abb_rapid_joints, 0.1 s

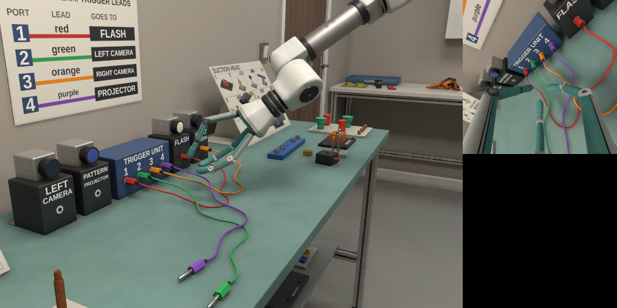R joints 100 36 -132 90 -124 4 45, 676 -48 87, 56 54 -63, -44 -44 -78, 36, tips 0 -24 200, 21 13 200, -21 12 200. Torso joints 439. Base. Camera -27 539 371, 68 -67 -28, -70 -71 0
MoveAbsJ [100.3,36.1,-132.0,90.2,-123.7,4.3,45.1], vmax, fine, tool0;
g_MoveTo 35.8;
Set_thumb [0.0,-24.0,199.7];
Set_index [21.2,12.6,199.6];
Set_middle [-20.9,12.4,199.8];
Set_torso [438.6];
Set_base [0.0,0.0,0.0];

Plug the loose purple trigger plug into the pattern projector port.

MoveAbsJ [108.8,27.0,-146.5,91.9,-123.7,-8.6,48.7], vmax, fine, tool0;
g_MoveTo 35.5;
Set_thumb [0.0,-23.8,198.9];
Set_index [20.6,12.9,199.5];
Set_middle [-21.0,12.3,199.8];
Set_base [0.2,0.0,0.0];
